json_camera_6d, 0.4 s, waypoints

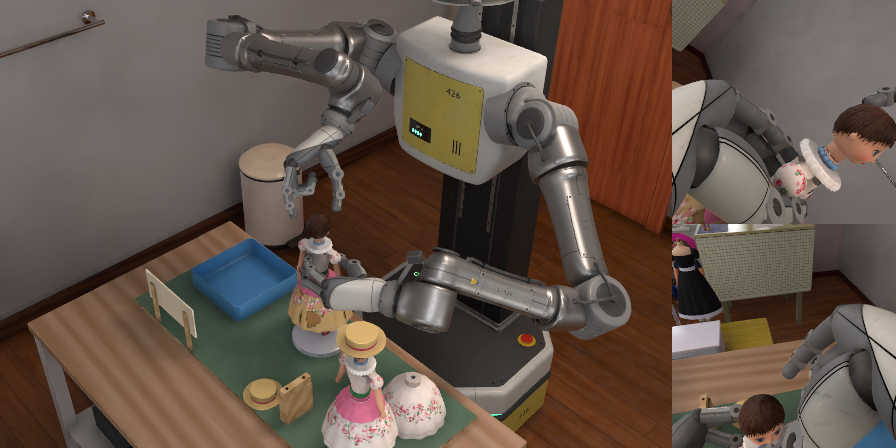R -39 -30 1566, 13 99 5, -97 14 -19, 42, tips 12 11 134, 16 90 136, 7 47 80, -11 43 71. L -28 67 1608, -47 -47 75, 88 -29 37, 25, tips 15 -29 134, 26 -71 135, 7 -70 135, -11 -47 60. Base. Camera 1239, -1 -80 -61
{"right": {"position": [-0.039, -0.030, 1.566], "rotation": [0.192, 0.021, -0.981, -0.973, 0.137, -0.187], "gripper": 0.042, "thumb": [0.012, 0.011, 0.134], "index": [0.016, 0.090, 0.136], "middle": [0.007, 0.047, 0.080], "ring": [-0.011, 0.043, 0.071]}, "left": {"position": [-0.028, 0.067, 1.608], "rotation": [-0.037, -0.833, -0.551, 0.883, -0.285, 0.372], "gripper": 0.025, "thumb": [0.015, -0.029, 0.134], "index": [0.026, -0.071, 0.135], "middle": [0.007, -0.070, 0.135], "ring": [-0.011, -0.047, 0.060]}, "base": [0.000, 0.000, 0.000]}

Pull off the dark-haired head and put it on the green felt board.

{"right": {"position": [-0.033, 0.000, 1.571], "rotation": [0.194, 0.029, -0.981, -0.972, 0.141, -0.188], "gripper": 0.042, "thumb": [0.012, 0.011, 0.134], "index": [0.016, 0.091, 0.136], "middle": [0.007, 0.047, 0.080], "ring": [-0.011, 0.043, 0.071]}, "left": {"position": [-0.028, 0.069, 1.610], "rotation": [-0.038, -0.833, -0.551, 0.883, -0.286, 0.372], "gripper": 0.011, "thumb": [0.016, -0.055, 0.125], "index": [0.024, -0.057, 0.131], "middle": [0.006, -0.056, 0.129], "ring": [-0.011, -0.046, 0.060]}, "base": [0.000, 0.000, 0.000]}
